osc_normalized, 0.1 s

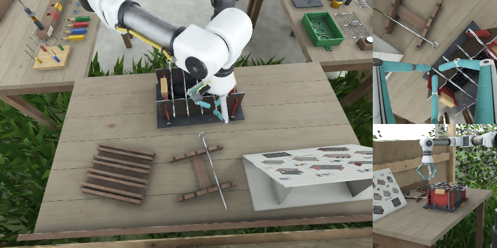R 524 -329 158, -1 0 -100, -99 13 1, 21, tips 0 -17 168, 15 8 167, -15 9 167. Base. Camera 789 -513 697, -43 14 -89, 39 92 -4

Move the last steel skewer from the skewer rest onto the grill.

[0.068, -0.029, -0.047, 0.007, 0.001, 0.206, 0.75, 0.000, 0.000, 0.000, 0.000, 0.000, 0.000, 0.000, 0.000, 0.000, 0.000, 0.000, 0.000]
